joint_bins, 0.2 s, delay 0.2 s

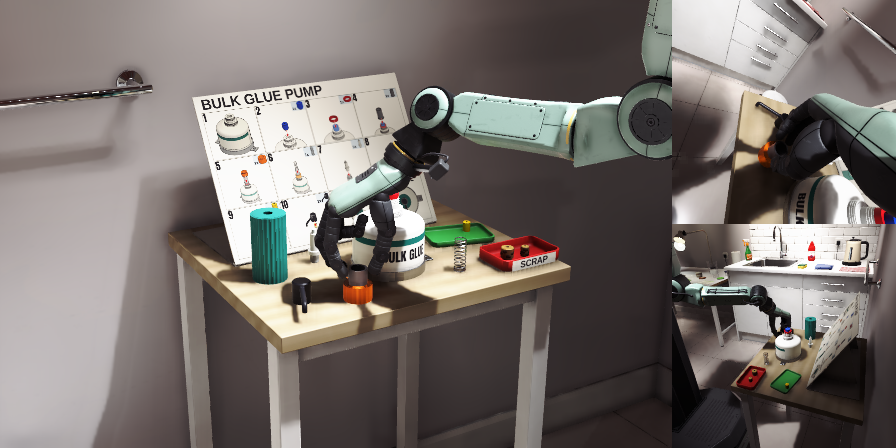R joints -18 -2 91 26 -62 -48, 471 224 58, 0 0 -100, 52 85 0, 30, tips 19 32 149, 31 81 150, 8 82 150, -13 48 80. Torso joints 768. Camera -647 963 607, 80 -50 -34, -53 -85 -1

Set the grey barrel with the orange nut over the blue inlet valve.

128 128 127 128 128 128 42 128 127 128 128 128 128 128 126 128 128 128 128 128
